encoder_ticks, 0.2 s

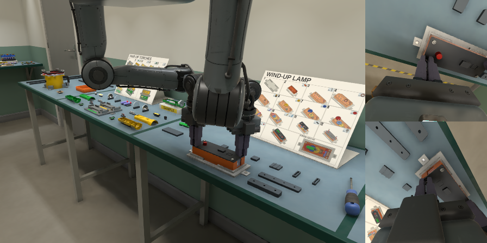R joints -4 -2 -34 91 70 -86 86, 337 -101 859, 0 0 -100, -85 52 0, 8. L joints -3 6 -28 94 -70 -86 -73, 288 58 860, 0 -1 -100, 16 -99 1, 8. Torso joints 608. Base. Camera -362 -514 1245, 67 66 -34, 70 -71 0
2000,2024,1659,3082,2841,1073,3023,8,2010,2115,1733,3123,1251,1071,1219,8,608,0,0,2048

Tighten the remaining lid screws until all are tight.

1999,2022,1659,3081,2843,1076,3351,0,2010,2114,1735,3120,1249,1071,889,0,608,0,0,2048
